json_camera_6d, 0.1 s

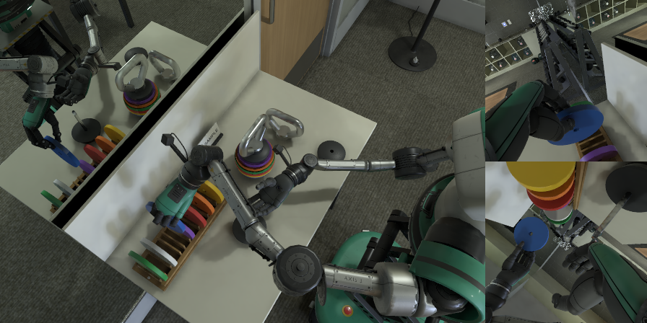R 30 96 1097, -55 9 -83, -52 74 42, 50, tips 15 15 124, 21 79 125, 4 80 125, -12 80 122, -27 82 109. L -211 128 1029, -30 42 86, 55 -66 52, 8, tips 15 -39 124, 20 -62 125, 4 -62 125, -12 -61 121, -27 -62 108. Base. Camera 1240, -4 -49 -87
{"right": {"position": [0.030, 0.096, 1.097], "rotation": [-0.652, -0.665, 0.364, -0.520, 0.742, 0.423], "gripper": 0.050, "thumb": [0.015, 0.015, 0.124], "index": [0.021, 0.079, 0.125], "middle": [0.004, 0.080, 0.125], "ring": [-0.012, 0.080, 0.122], "little": [-0.027, 0.082, 0.109]}, "left": {"position": [-0.211, 0.128, 1.029], "rotation": [-0.782, -0.623, 0.030, 0.546, -0.660, 0.516], "gripper": 0.008, "thumb": [0.015, -0.039, 0.124], "index": [0.020, -0.062, 0.125], "middle": [0.004, -0.062, 0.125], "ring": [-0.012, -0.061, 0.121], "little": [-0.027, -0.062, 0.108]}, "base": [0.000, 0.000, 0.000]}

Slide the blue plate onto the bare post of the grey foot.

{"right": {"position": [0.020, 0.090, 1.086], "rotation": [-0.623, -0.677, 0.392, -0.593, 0.735, 0.329], "gripper": 0.050, "thumb": [0.015, 0.014, 0.124], "index": [0.021, 0.079, 0.125], "middle": [0.004, 0.079, 0.126], "ring": [-0.012, 0.080, 0.122], "little": [-0.027, 0.082, 0.109]}, "left": {"position": [-0.164, 0.104, 0.989], "rotation": [-0.734, -0.676, 0.059, 0.617, -0.629, 0.473], "gripper": 0.000, "thumb": [0.019, -0.071, 0.107], "index": [0.020, -0.042, 0.117], "middle": [0.005, -0.054, 0.121], "ring": [-0.012, -0.058, 0.120], "little": [-0.027, -0.062, 0.108]}, "base": [0.000, 0.000, 0.000]}
